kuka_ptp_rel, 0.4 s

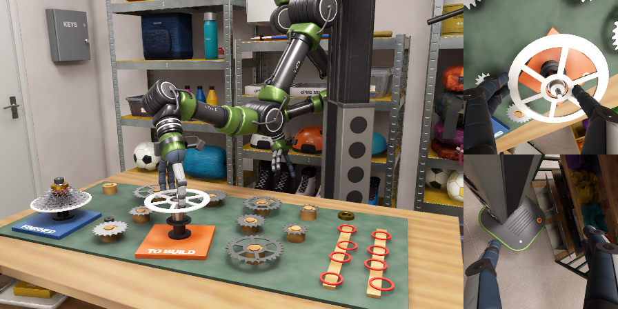R joints 2 -48 121 0 -100 -62, 92 -143 844, -4 56 -82, 63 65 42, 126, tips 0 -75 146, 12 74 147, -12 74 147. L joints 34 28 83 -39 -98 -113, 507 587 1016, 1 -1 -100, -36 93 -1, 97, tips 0 58 146, 12 -56 147, -12 -56 147. Torso joints 728. Base. Camera 427 1541 1352, -6 -97 -24, -100 7 -2

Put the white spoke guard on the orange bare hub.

L: PTP_REL {A1 0.00, A2 -0.75, A3 -2.18, A4 0.21, A5 2.29, A6 1.83}
L: GRIP(82.3)
